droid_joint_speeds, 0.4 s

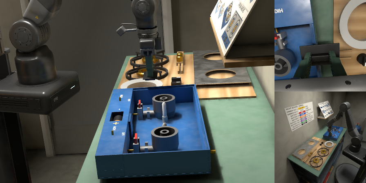R joints -7 37 95 1 48 -10, 519 -8 951, 0 1 -100, -29 96 1, 35. Torso joints 499. Base. Camera 1037 -1394 1416, -36 87 -34, 93 35 -8

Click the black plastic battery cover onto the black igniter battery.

[0.51, 0.02, -0.04, -0.01, 0.00, -0.52, 0.77, 0.000, 0.000, 0.000, 0.000]
